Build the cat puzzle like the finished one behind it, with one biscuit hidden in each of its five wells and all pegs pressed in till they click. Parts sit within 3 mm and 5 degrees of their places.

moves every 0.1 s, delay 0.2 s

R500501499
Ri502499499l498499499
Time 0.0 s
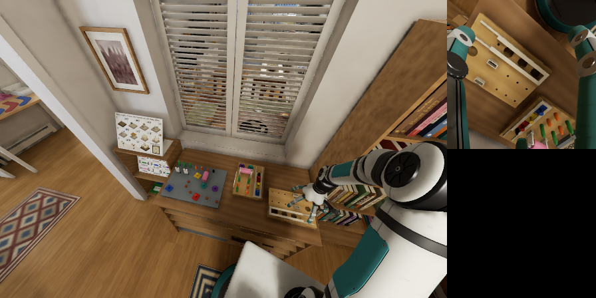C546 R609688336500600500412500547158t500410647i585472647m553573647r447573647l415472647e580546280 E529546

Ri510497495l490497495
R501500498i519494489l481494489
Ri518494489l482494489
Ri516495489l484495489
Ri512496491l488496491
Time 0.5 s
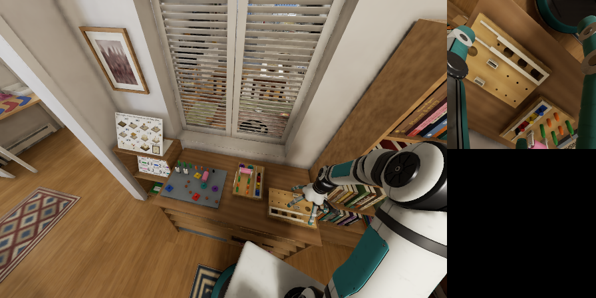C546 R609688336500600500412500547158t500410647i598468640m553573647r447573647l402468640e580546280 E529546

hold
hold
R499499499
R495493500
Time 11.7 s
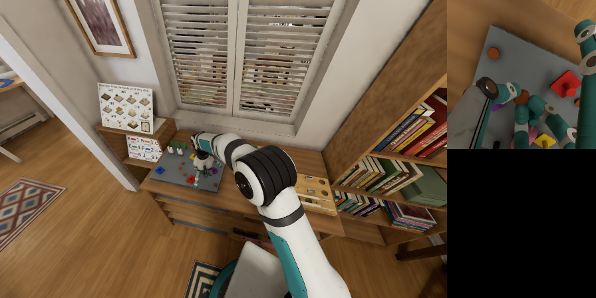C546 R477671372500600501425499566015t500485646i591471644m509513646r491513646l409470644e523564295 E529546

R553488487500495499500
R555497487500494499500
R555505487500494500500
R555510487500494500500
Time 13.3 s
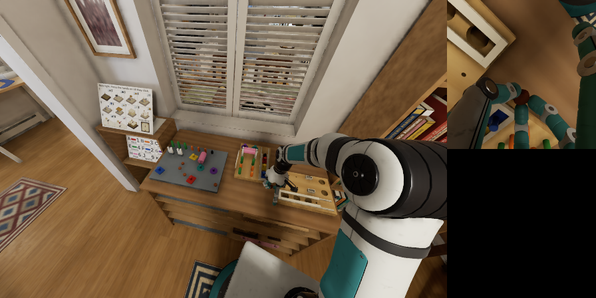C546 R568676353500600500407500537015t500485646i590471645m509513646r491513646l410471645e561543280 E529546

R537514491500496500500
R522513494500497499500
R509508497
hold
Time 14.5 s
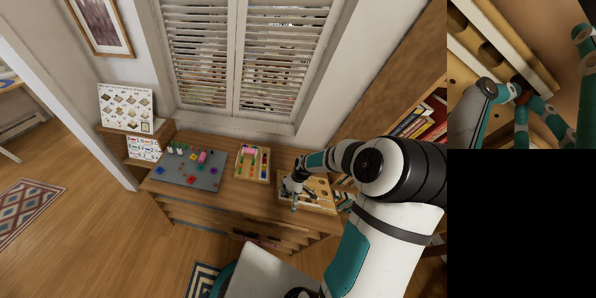C546 R588687349500600500405500530015t500486646i589471645m509513646r490513646l410471645e571547285 E529546

R500503498t500499500m500501500r500501500
hold
Rt500499500m501501500r499501500
Rm501501500
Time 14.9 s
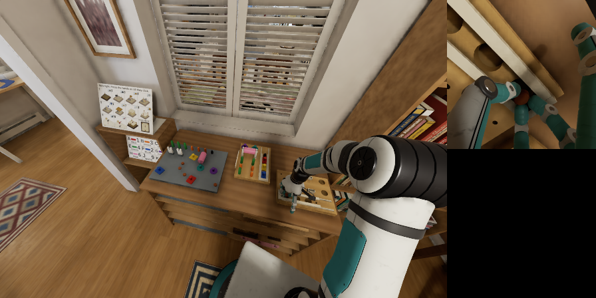C546 R588690349500600500405500530017t500484646i589471645m510514646r490514646l410471645e572549288 E529546

Rt500497500m502502500r498502500
Rt500494500i508497496m503504500r497504500l492498496
Ri513496493m503504500r497504500l487496492
Rt500496500i513496492r497504500l487496492
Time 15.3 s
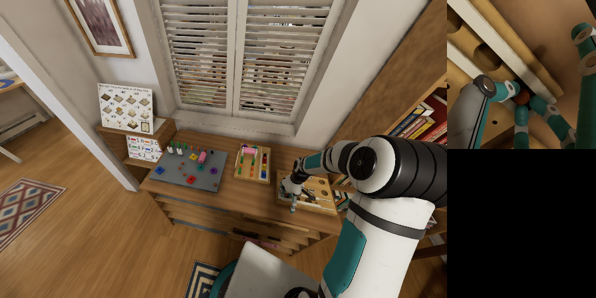C546 R588690349500600500405500530021t500482646i589471645m511515646r489515646l410471645e572549288 E529546

Ri513496491l487496491
Ri511496492r499502501l490497493
Ri508497494r500500501l492497493
Ri505498495m501501501
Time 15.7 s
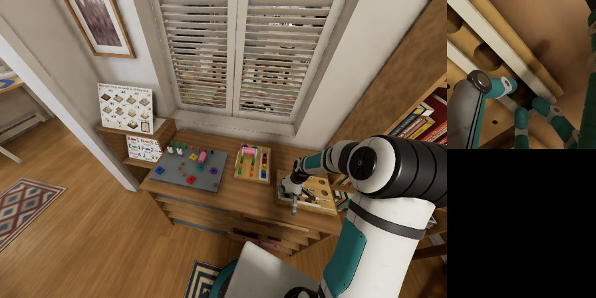C546 R588690349500600500405500530030t500477646i603467637m513518646r486519646l396466636e572549288 E529546

Ri503499497l498499498
R501500499l498499498
R500493499
R497484500t500499501m501501500r500501500l497499497
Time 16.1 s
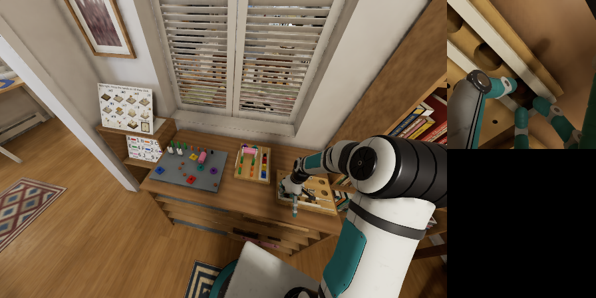C546 R588690350500600500405500530031t500477646i611464630m513519647r486519647l391464633e572549288 E529546

R485475501
R472472504
R460477506
R453485508
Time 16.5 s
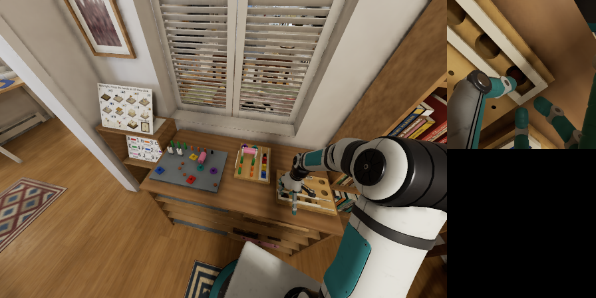C546 R584681350500600500405500530032t500476647i613463629m514520647r486520647l389464631e569546284 E529546

R450489509
R449490509
R449489509
R449489508
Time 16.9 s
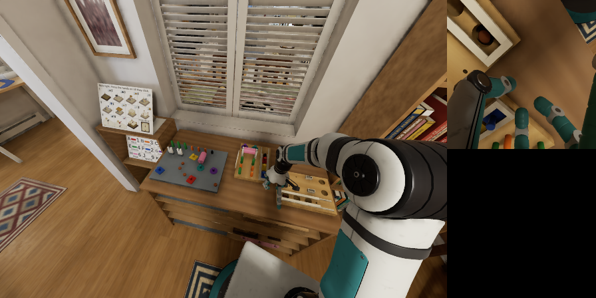C546 R563674354501600500405501530033t500476647i613463629m514520647r486520647l389464631e561543280 E529546

R450489508
R450489508
R449489509
R449490508
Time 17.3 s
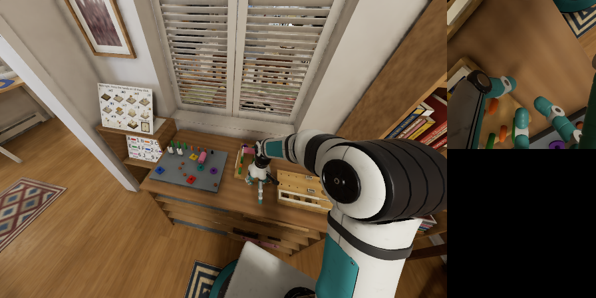C546 R541670358501600500405501530033t500476647i613463629m514520647r486520647l389464631e553543280 E529546

R450490508
R450489509
R449491509
R449495508
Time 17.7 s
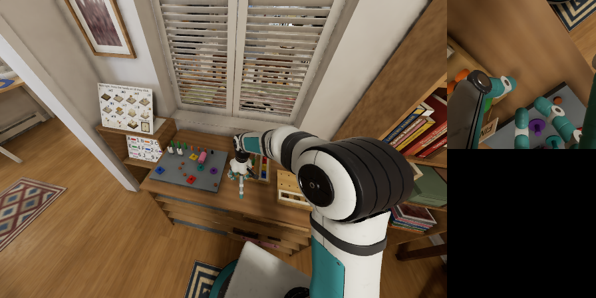C546 R519665362501600500405501530033t500476647i613463629m514520647r486520647l389464631e545545281 E529546

R451505508
R456518507
R467533505
R479541503
